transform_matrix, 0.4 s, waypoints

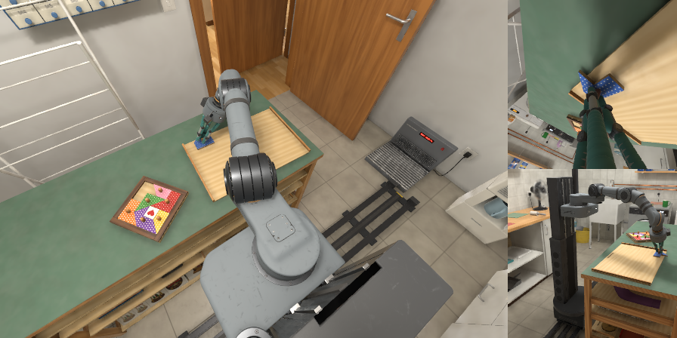R 697 -51 42, 9 55 -83, -15 -82 -56, 17. Base. Camera -2 129 840, 45 -30 -84, -56 -83 0
matrix: 0.985 -0.148 0.092 0.697 -0.174 -0.817 0.550 -0.051 -0.006 -0.557 -0.830 0.042; gripper: 0.017
base: 0.000 0.000 0.000

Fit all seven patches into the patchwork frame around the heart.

matrix: 0.978 -0.176 0.112 0.696 -0.208 -0.812 0.546 -0.047 -0.005 -0.557 -0.831 0.094; gripper: 0.013
